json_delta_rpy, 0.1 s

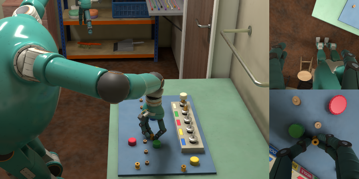R 446 -322 30, 0 -1 -100, -55 84 -1, 14, tips 0 -16 145, 12 16 146, -12 15 146. L 323 207 313, 0 0 -100, 0 -100 0, 126, tips 0 75 145, 12 -74 147, -12 -74 147. Base. Camera -6 -1393 880, 29 82 -49, 94 -33 0

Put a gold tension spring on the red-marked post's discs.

{"right": {"grip": 0.06, "thumb": {"thumb_x": 0.0, "thumb_y": 2.5, "thumb_z": -0.5}, "index": {"index_x": 0.0, "index_y": -2.8, "index_z": 0.0}, "middle": {"middle_x": 0.0, "middle_y": -1.7, "middle_z": -0.1}}}
